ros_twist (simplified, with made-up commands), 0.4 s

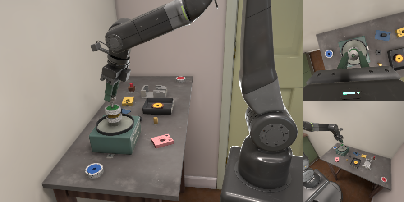R 564 20 1096, 35 2 -94, 4 -100 0, 32. Base. Camera 118 685 1447, 36 -82 -44, -93 -37 -7

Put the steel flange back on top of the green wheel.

twist: {linear: {x: -0.002, y: -0.001, z: -0.025}, angular: {x: 0.00, y: 0.00, z: 0.00}}
gripper: {position: 0.022}
cmd_vel: {linear: {x: 0.000, y: 0.000}, angular: {z: 0.000}}
